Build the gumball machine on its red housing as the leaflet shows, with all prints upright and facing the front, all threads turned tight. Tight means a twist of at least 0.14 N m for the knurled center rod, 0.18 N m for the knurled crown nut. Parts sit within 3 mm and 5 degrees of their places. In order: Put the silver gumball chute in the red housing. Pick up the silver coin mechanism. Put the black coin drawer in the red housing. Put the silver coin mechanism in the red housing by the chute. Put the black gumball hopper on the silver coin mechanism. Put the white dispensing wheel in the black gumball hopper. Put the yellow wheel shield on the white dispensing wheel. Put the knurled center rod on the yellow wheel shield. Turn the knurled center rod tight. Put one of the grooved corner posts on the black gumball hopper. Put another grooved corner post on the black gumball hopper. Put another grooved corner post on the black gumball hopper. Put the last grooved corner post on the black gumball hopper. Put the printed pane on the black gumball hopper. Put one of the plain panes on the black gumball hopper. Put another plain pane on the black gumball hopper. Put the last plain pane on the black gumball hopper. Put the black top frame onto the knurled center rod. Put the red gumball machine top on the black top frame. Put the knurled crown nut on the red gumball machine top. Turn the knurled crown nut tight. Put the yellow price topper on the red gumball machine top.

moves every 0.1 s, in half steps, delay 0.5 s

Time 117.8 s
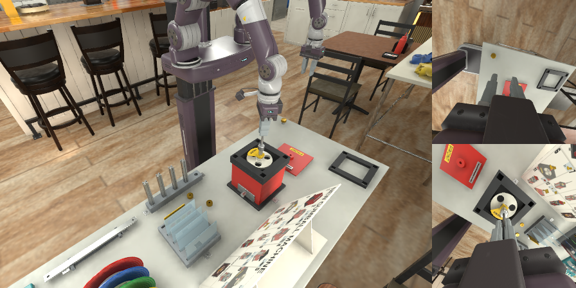C539 R535617410500600500490500400008e504508445 L607612521500600500572500430030e576493534

R499498503500618500500
R499498503500618500500
R499498503500618500500
R499498503500620500500
R499498503500620500500
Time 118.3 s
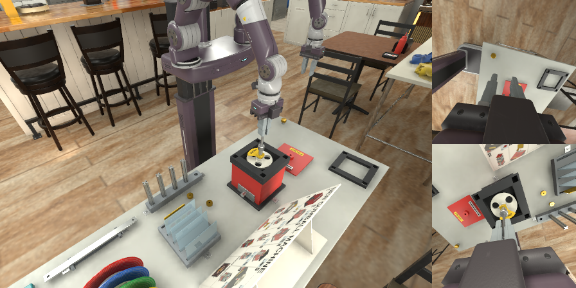C539 R535617410500600500404500472008e504508445 L607612521500600500572500430030e576493534

R499498503500618500500
R498498501500618500500
R498498501500618500500
R498498501500620500500
R498498501500620500500
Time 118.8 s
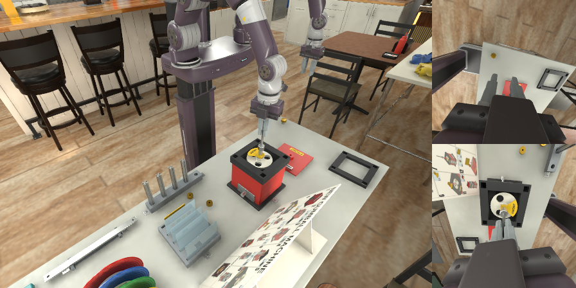C539 R535617410500600500430500571008e504508445 L607612521500600500572500430030e576493534

R498498501500592500500
R498498501500548500500
hold
hold
hold
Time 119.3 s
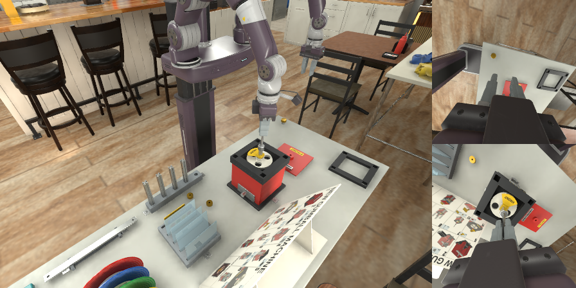C539 R535617410501600500519500598008e504508445 L607612521500600500572500430030e576493534

R498498501500498500512
hold
hold
hold
R499498503500476500500
R499498503500430500500
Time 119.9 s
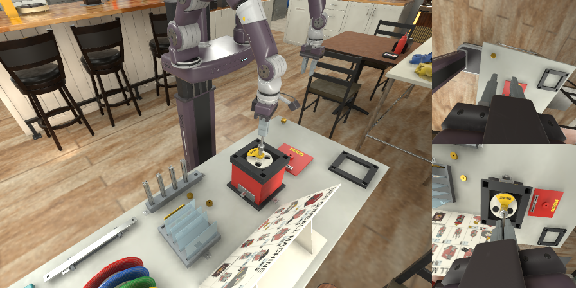C539 R535617410501600500549500587008e504508445 L607612521500600500572500430030e576493534

R499498503500394500500
R498498501500382500500
R498498501502382499500
R496498501502380499500
R496500501500380500500
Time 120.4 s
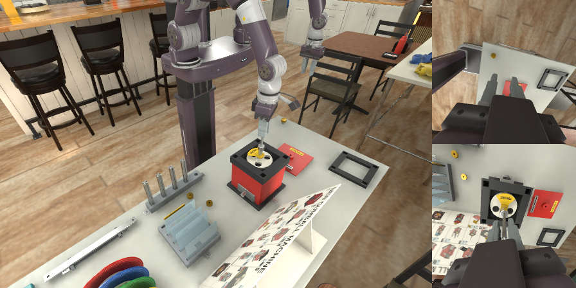C539 R535617410501600500537500593020e504508445 L607612521500600500572500430030e576493534

R496500501500380500500
R499498503500382500500
R498498501500382500500
R496498501500380500500
R496498501502380499500
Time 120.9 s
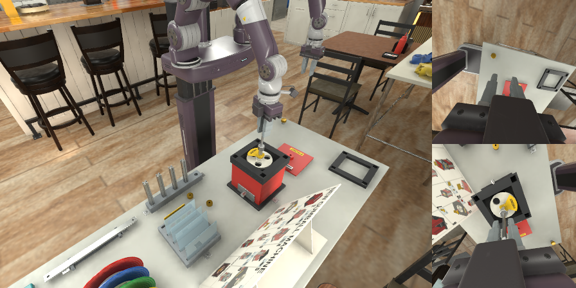C539 R535617410500600501446500584020e504508445 L607612521500600500572500430030e576493534

R498498501502382499500
R498498501500382500500
R498498501500382500500
R498498501500380500500
R498498501500380500500
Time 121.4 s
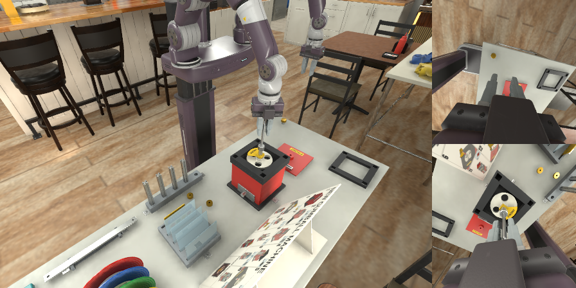C539 R535617410500600500400500491020e504508445 L607612521500600500572500430030e576493534

R498498501500382500500
R497498499500382500500
R497500499500380500500
R498500501499380498500
R498498501499382498500
